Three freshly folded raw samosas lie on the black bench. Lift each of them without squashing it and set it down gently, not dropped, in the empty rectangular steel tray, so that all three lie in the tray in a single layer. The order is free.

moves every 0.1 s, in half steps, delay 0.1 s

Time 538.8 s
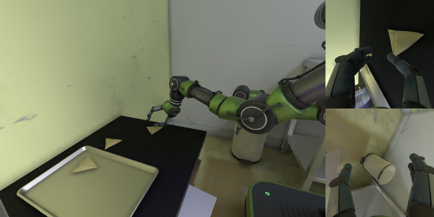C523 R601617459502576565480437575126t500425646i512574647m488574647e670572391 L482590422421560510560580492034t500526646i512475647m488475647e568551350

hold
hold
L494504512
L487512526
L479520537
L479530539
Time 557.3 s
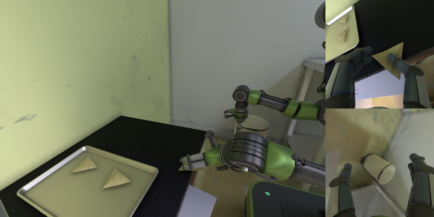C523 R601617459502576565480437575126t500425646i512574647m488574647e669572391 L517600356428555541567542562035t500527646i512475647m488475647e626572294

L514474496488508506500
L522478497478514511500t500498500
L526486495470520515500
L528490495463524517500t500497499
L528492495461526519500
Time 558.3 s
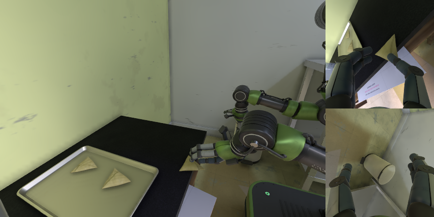C523 R601617459502576565480437575126t500425646i512574647m488574647e669572391 L525595355428557539568569525034t500526645i512475647m488475647e628571290

L528496497461524519500
L528498497461524519500
L528502497461526519500
L524512499463524519500
L518524499467522517500
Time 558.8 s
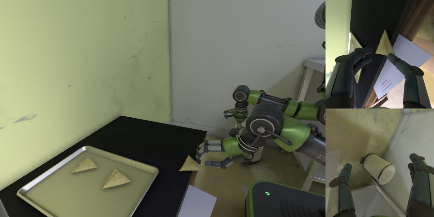C523 R601617459502576565480437575126t500425646i512574647m488574647e669572391 L531595354427558536560580494034t500526645i512475647m488475647e627570285

L510544500476516511500
L502560500
L484558508
L465544517
L453524523
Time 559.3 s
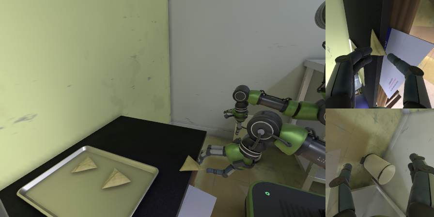C523 R601617459502576565480437575126t500425646i512574647m488574647e669572391 L532603354426558535552582476034t500526645i512475647m488475647e627570282

L453512523t500497500i500505500m500504500
L468506515t500496500m500505500
Lt500496500i500506500m500505500
Lt500496500i500506500m500505500
L500496500t500496500i500506500m500505500
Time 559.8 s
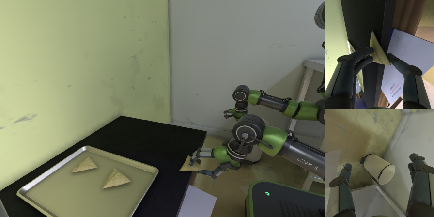C523 R601617459502576565480437575126t500425646i512574647m488574647e669572391 L525606358426558535552582475025t500522645i512480647m488479647e622572288

L500496500t500496500i500506500m500505500
L500494500t500496501i500506500m500505500
Lt500496500i500507499m500506499
Lt500495500i500508499m500506500
Lt500494500i500508499m500506500
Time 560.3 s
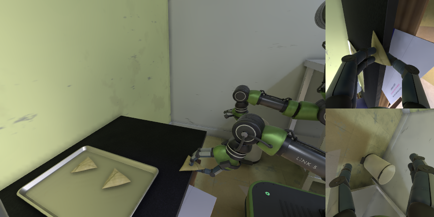C523 R601617459502576565480437575126t500425646i512574647m488574647e669572391 L525605358426558535552582476016t500517646i512485648m488484647e621572288

L502500498t500494500i500508499m500507500
Lt500493500i500506499m500508499
Lt500499499i500504498m500506498
Lt500496498i500507497
L500496500t500495498m500507497
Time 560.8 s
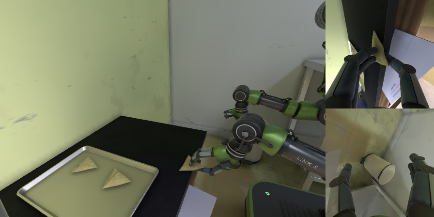C523 R601617459502576565480437575126t500425646i512574647m488574647e669572391 L525605358426557535552582476011t500514647i512486649m488485649e622572288

L500490500500500500500i500507498m500506498
L500482500
L500472498
L490458496
L478446493
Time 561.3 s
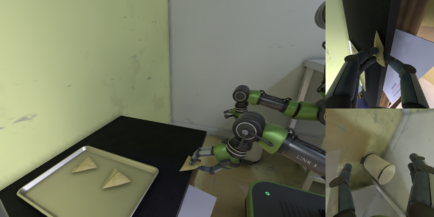C523 R601617459502576565480437575126t500425646i512574647m488574647e669572391 L525602358426557535552582476008t500513646i512489648m488487648e621572288

L460432489
L440422484500502500500
L415428478500504500500
L391440471500506500500
L373464466500508500500
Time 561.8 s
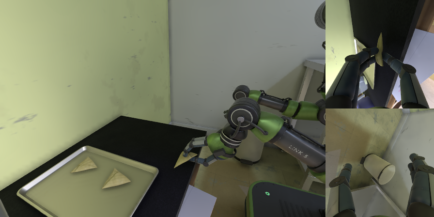C523 R601617459502576565480437575126t500425646i512574647m488574647e669572391 L514590355427558536552582475007t500513646i512490648m488487648e612574297

L365480462498508500500
L359492462498508500500
L359494460498508500500
L359496460498508500500
L359496460500508500500
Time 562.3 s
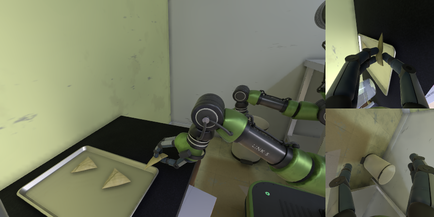C523 R601617459502576565480437575126t500425646i512574647m488574647e670572391 L488587349429558540551581471007t500512646i512490648m488487648e591573306

L359496460500508500500
L359496460500508498500
L359496460498508498500
L359496460498508498500
L359498462498508500500
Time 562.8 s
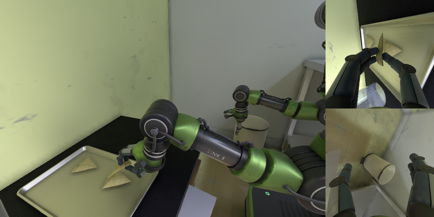C523 R601617459502576565480437575126t500425646i512574647m488574647e670572391 L462587342432559544550581468007t500512646i512490648m488488648e572567308

L363500464498508500500
L375506466498508500500
L389514469498506500500
L413522475500506500500
L435524480
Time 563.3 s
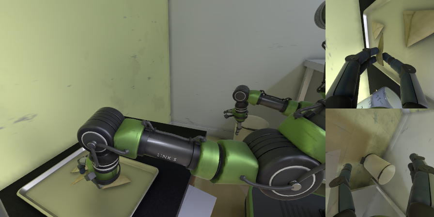C523 R601617459502576565480437575126t500425646i512574647m488574647e670572391 L436588335435560547549580465007t500512646i512490648m488488648e549554307

L460518489
hold
L494502498
hold
hold
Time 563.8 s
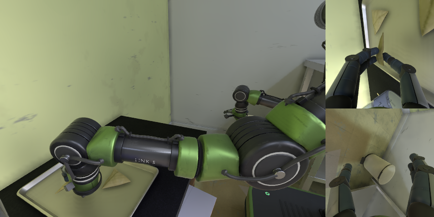C523 R601617459502576565480437575126t500425646i512574647m488574647e670572391 L427591332436560548548580464007t500512646i512490648m488488648e541548306

hold
L502514500
L502528500
L504538500
L504540498
L506534496
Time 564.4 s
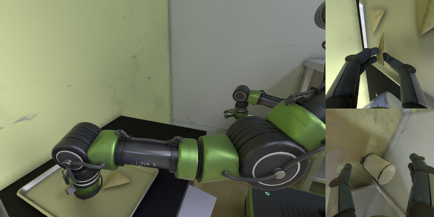C523 R601617459502576565480437575126t500425646i512574647m488574647e670572391 L427595332436560548548580464007t500512646i512490648m488488648e541548306

L506526496t500497499
Lt500500499i500501499m500501499
L504502498t500505500i500494499m500496499
L502492500t500508500i500490499m500492499
L502488500498500500500t500508500i500490499m500492499
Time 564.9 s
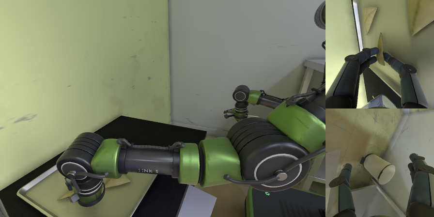C523 R601617459502576565480437575126t500425646i512574647m488574647e670572391 L428600332436560548548580464009t500514646i512489647m488487647e541548305

L502486500498500498500
L504488498i500497500m500498500
L508492494496500496500
L514498490494500494500
L518502487494500492500
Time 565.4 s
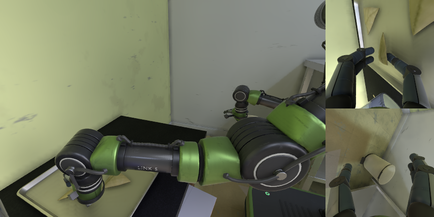C523 R601617459502576565480437575126t500425646i512574647m488574647e670572391 L428598332437561548549579463025t500522646i512480646m488480647e541548305

L522506485492500490500
L525506483492500490500
L529506481492500490500
L533504477494500492500
L535500475
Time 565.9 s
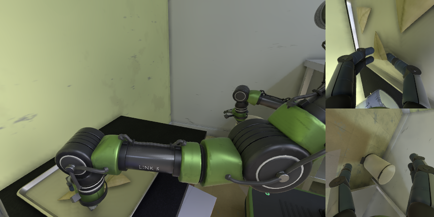C523 R601617459502576565480437575126t500425646i512574647m488574647e670572391 L432599329441567544554574460025t500522646i512479647m488480647e542549305

L529498481
hold
hold
hold
hold
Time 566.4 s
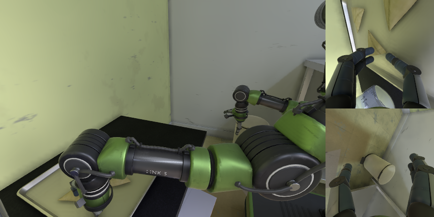C523 R601617459502576565480437575126t500425646i512574647m488574647e670572391 L437600325442569543555572459025t500522646i512479647m488480647e546552304

L502482500t500504500i500496500m500496500
L502462500t500512500i500488500m500487500
L504436500500498502500t500517500i500483500m500483500
L512418500502494506500m500486500
L538414499506492508500
L568420498508488510500
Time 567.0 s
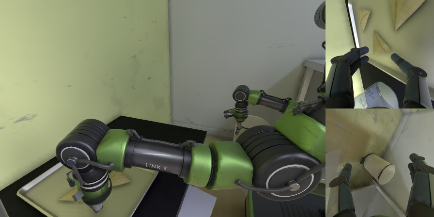C523 R601617459502576565480437575126t500425646i512574647m488574647e670572391 L437592325441569543555573459054t500537646i512465647m488465647e546552304

L598438495508488510500
L616454493508488512500
L622468494508488512500
L618476495508490510500
L602480497508490508500
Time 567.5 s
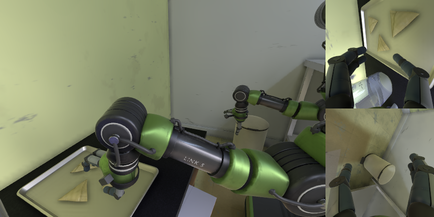C523 R601617459502576565480437575126t500425646i512574647m488574647e670572391 L454580324433562541552579467060t500539646i512462647m488462647e562563303

L584484496506492508500
L556490498
hold
hold
hold
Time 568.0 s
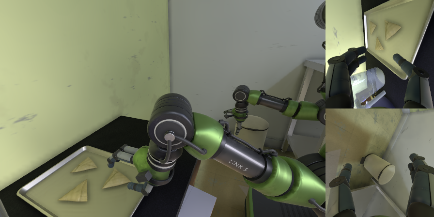C523 R601617459502576565480437575126t500425646i512574647m488574647e670572391 L469577324428557539550582472060t500539646i512462647m488462647e577570302

hold
hold
hold
hold
hold
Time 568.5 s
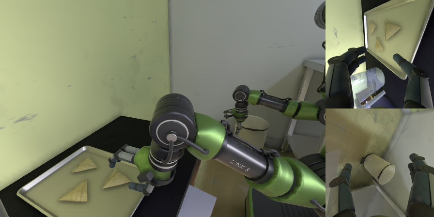C523 R601617459502576565480437575126t500425646i512574647m488574647e670572391 L470577324428557539550582472060t500539646i512462647m488462647e578570302

hold
hold
hold
hold
hold
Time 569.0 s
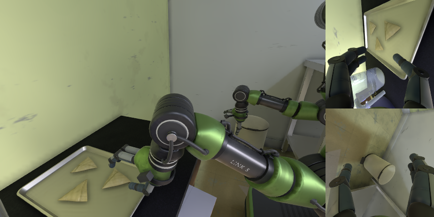C523 R601617459502576565480437575126t500425646i512574647m488574647e670572391 L470577324428557539550582472060t500539646i512462647m488462647e578570302

done
